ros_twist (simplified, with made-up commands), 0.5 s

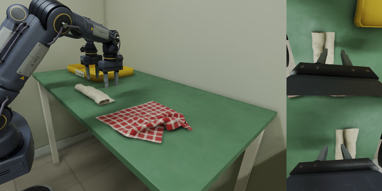R 545 -110 73, -1 0 -100, -100 -1 1, 43. L 541 80 73, -1 -1 -100, 100 2 -1, 43. Base. Camera 103 -838 340, 63 69 -36, 75 -66 3

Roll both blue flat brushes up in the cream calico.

right_twist: {linear: {x: -0.025, y: -0.001, z: -0.053}, angular: {x: 0.00, y: 0.00, z: 0.00}}
right_gripper: {position: 0.043}
left_twist: {linear: {x: -0.018, y: -0.001, z: -0.052}, angular: {x: 0.01, y: -0.01, z: -0.02}}
left_gripper: {position: 0.043}
cmd_vel: {linear: {x: 0.000, y: 0.000}, angular: {z: 0.000}}
